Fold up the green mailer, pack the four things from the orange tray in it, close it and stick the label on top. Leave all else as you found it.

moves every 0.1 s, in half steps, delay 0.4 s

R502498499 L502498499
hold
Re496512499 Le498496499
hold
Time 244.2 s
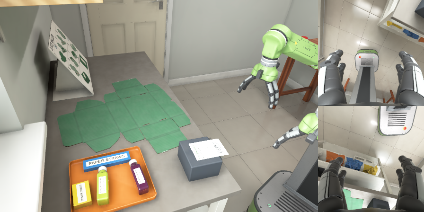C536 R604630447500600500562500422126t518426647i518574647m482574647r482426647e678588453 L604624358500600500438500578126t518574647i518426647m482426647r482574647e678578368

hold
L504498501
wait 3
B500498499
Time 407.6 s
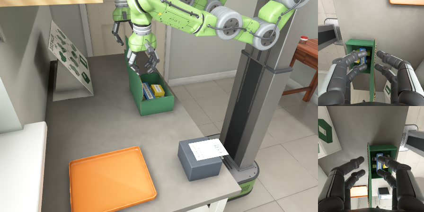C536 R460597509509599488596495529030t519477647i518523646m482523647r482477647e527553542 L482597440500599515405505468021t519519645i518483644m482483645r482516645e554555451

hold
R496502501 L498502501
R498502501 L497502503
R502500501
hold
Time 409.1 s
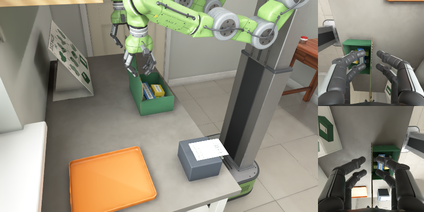C536 R459601508508599488595496531019t519482645i518517645m482516645r482484645e526556541 L481601441500599514405504470023t519519646i518481646m482480646r482519646e554558452

R502512501500500500500
hold
R504498501 L502498501
hold
Rt500502500i500498500m500499500r500502500 Lt500498500i500502500m500503500r500498500
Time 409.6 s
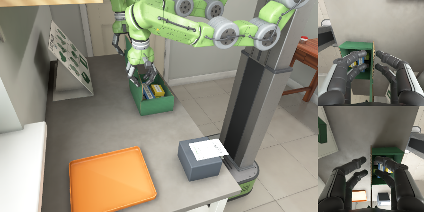C536 R460611508508599488595496531020t519481646i518518646m482517646r482483646e527563542 L482611441500599514405504469021t519518646i518482646m482481646r482518646e555566452

Rt500504500i500496500m500496500r500504500 Lt500496500i500504500m500505500r500496500
Lt500496500m500505500
Rt500504500i500496500r500504500 Lt500496500i500504500m500505500r500496500
Rt500504500i500496500m500496500r500504500 Lt500496500i500504500m500505500r500496500
Ri500496500r500504500 Lt500496500i500504500m500505500r500496500
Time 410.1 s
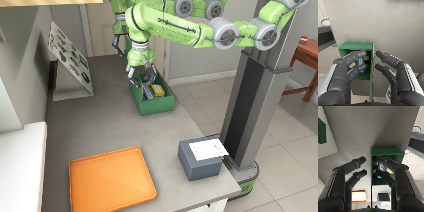C536 R460612508508599488595496531022t519481646i518518646m482518646r482482646e527563542 L482612441500599514405504469021t519518646i518481646m482481647r482519646e555566452

Rt500504500i500496500m500496500r500504500 Lt500496500i500504500m500505500r500496500
Rt500504500i500496500m500496500r500504500 Lt500495500i500504500m500505500r500496500
Ri500495500m500496500r500504500 Lt500498500i500504500m500505500r500496500
Rt500504500i500495500m500496500r500504500 Lt500501500i500504500m500505500r500496500
Rt500504500i500501500m500501500r500504500 Li500504500m500501500r500501500
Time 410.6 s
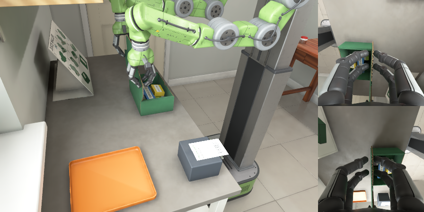C536 R460612508508599488595496531010t519487646i518513646m482513646r482488646e527563542 L482612441500599514405504469009t519512646i518487646m482489647r482513646e555566452

Rr500504500 Li500504500
Rt500502499i500493497m500494498r500505498 Lt500495498i500504498m500507497r500493497
Rt500505497i500484493m500487495r500510495 Lt500490497i500510495m500513494r500486495
Rt500508495i500478490m500482492r500514492 Lt500487495i500514492m500518491r500482492
Rt500509495i500482492m500484493
